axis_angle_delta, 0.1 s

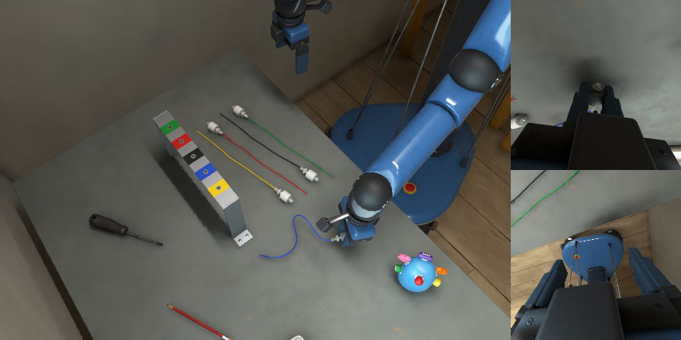R 451 -93 182, 0 0 -100, 0 -100 0, 94. L 551 344 25, 14 -4 -99, 28 96 0, 23. Camera 856 642 1094, -16 -46 -87, -88 46 -8

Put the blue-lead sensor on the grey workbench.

right position: 0.0 0.0 0.0
left position: -0.6 0.2 -0.9; rotation: 0.07 0.46 0.88 0.3; gripper: 0.0
